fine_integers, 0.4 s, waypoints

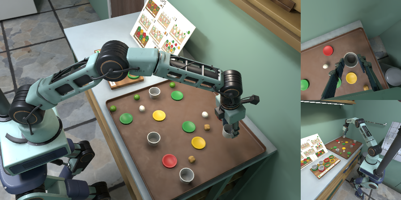R 683 -315 119, 29 -4 -96, -11 -99 1, 49. Base. Camera 135 -652 918, 31 57 -76, 89 -45 4
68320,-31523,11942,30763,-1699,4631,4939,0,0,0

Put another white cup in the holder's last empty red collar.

64022,-17938,13752,30913,-838,4647,4511,1,-1,0
